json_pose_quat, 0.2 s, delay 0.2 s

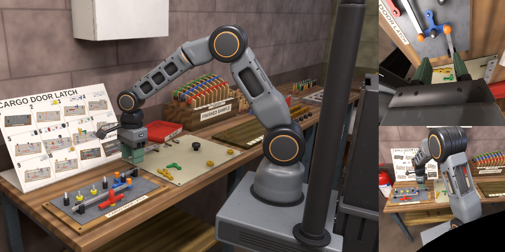R 509 95 99, 0 0 -100, 93 -36 0, 47. Base. Camera -83 941 562, 40 -86 -33, -90 -43 3
{"arm": {"position": [0.509, 0.095, 0.099], "rotation": [0.001, -0.823, -0.568, -0.002], "gripper": 0.047}, "base": [0.000, 0.000, 0.000]}

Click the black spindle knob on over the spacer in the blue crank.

{"arm": {"position": [0.493, 0.003, 0.102], "rotation": [0.002, -0.894, -0.447, -0.003]}}
